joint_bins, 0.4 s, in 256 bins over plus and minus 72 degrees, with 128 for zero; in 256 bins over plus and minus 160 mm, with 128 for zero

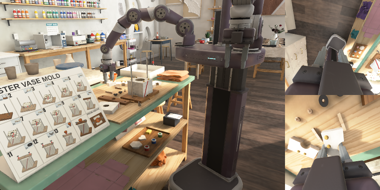R joints 47 59 22 60 0 39 -140, 400 -554 932, 0 0 -100, 100 5 0, 39. L joints 20 -3 30 112 0 42 0, 341 287 1156, -1 0 -100, 35 -94 0, 42. Torso joints 849. Base. Camera 1047 649 1307, -58 -74 -34, -78 62 -3

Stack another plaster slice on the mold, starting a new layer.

121 94 142 162 128 115 168 86 128 128 128 128 128 128 128 114 128 128 128 128
